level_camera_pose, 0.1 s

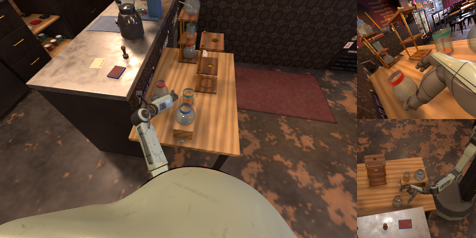R -94 656 627, -19 50 84, 98 0 22, 108, tips 19 -8 148, 31 120 150, 9 120 149, -13 48 79. Camera 735, 0 82 57, 100 0 0
R476664407481550584598500522108t500500500i500500500m500500500r500500500

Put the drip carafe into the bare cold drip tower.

R475668413481551584598500522109t500499500
